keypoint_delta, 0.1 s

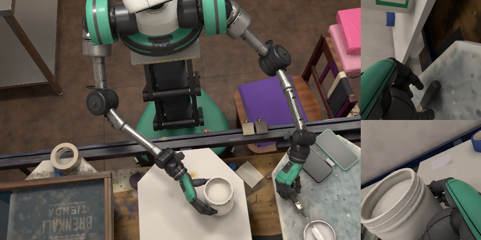R -15 1576 440, 92 38 -11, -12 0 -99, 96, tips 15 -9 124, 21 104 124, 4 103 126, -13 101 122, -28 100 105. L 260 1635 458, 31 75 -59, 89 0 47, 22, tips 15 -21 124, 15 -73 125, 6 -43 74, -10 -40 66, -21 -39 60. Camera 1657, -8 90 42, 100 9 0

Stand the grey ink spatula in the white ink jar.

R500500499498500486501501514t501513503i500495501m500494501r500498500l500500500 L500504499t500500500i499500500m500500500r500500500l500500500
